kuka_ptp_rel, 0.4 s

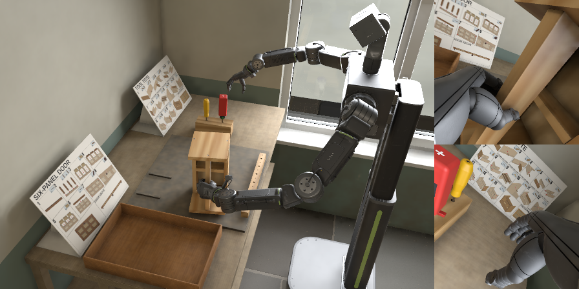R joints 72 52 -90 56 89 -32 5, 661 -416 1007, 5 6 -100, 100 0 5, 62, tips 12 2 104, 18 77 105, 4 77 105, -10 77 102, -23 78 91. L joints 27 45 -30 58 132 -43 -19, 596 316 982, 16 -90 -41, -99 -17 0, 11, tips 13 -27 104, 18 -50 105, 4 -51 105, -10 -51 102, -23 -50 92. Torso joints 872. Base. Camera 208 1597 2134, 21 -78 -58, -96 -27 2

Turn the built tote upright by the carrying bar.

R: PTP_REL {A1 -0.04, A2 -0.33, A3 0.09, A4 -0.53, A5 0.24, A6 -0.11, A7 -0.36}
R: GRIP(62.3)
L: PTP_REL {A1 15.36, A2 9.42, A3 -25.41, A4 16.95, A5 -23.52, A6 15.38, A7 32.04}
L: GRIP(0.0)
L: SET_thumb({thumb_x -0.2, thumb_y 0.1, thumb_z 1.0})
L: SET_middle({middle_x -0.5, middle_y -1.0, middle_z -0.6})
L: SET_ring({ring_x 0.0, ring_y -1.2, ring_z 0.7})
